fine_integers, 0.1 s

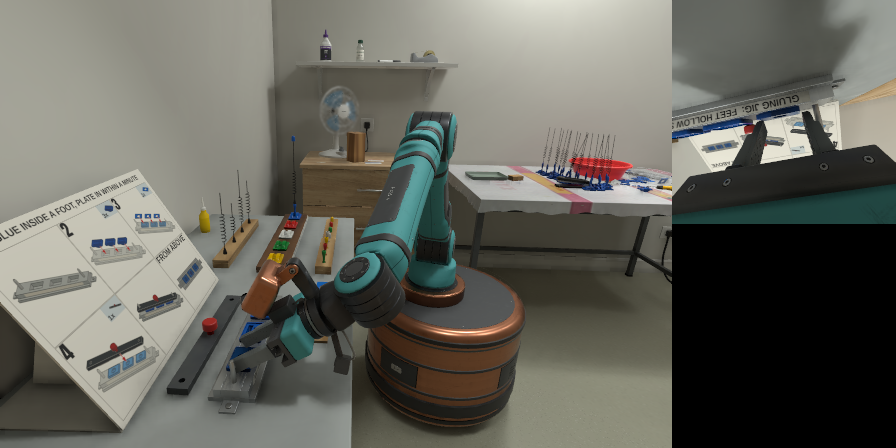R 583 852 42, 85 -5 -52, 5 100 0, 50. Base. Camera 445 1354 434, -1 -94 -33, -100 0 1
58259,85234,4244,550,21191,-357,5012,0,0,0

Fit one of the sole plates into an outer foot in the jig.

58231,85023,4147,566,21224,-328,4956,3,-18,-1
